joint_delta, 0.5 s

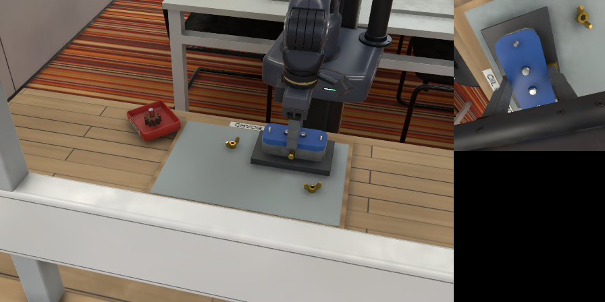R joints -11 35 91 0 53 -87, 494 81 910, 1 0 -100, 99 13 1, 56. Torso joints 489. Camera 1337 273 1544, -73 -29 -62, -37 93 0

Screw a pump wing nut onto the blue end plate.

R500498497500505500516
